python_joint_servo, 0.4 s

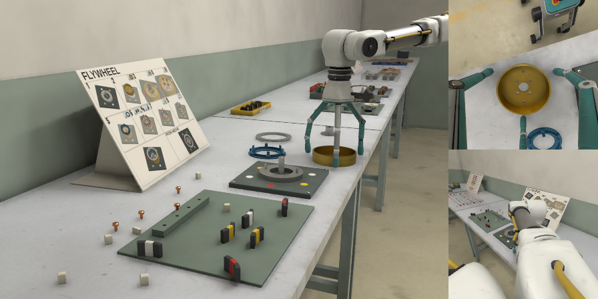R joints 136 82 -134 137 88 -83 9, 428 -369 12, 0 0 -100, 73 68 0, 150, tips 0 -82 199, 70 41 199, -70 40 199. Torso joints 246. Base. Camera 208 857 356, 39 -88 -26, -91 -41 0
arm.servo_j([2.369, 1.440, -2.341, 2.383, 1.536, -1.441, 0.164])
arm.gripper.move(0.150)
arm.move_thumb(0.000, -0.082, 0.199)
arm.move_index(0.070, 0.041, 0.199)
arm.move_middle(-0.070, 0.040, 0.199)
torso.move(0.246)
base.move(0.000, 0.000, 0.000)

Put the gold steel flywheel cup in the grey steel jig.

arm.servo_j([2.370, 1.441, -2.341, 2.383, 1.535, -1.442, 0.164])
arm.gripper.move(0.136)
arm.move_thumb(0.000, -0.073, 0.199)
arm.move_index(0.064, 0.037, 0.199)
arm.move_middle(-0.064, 0.037, 0.199)
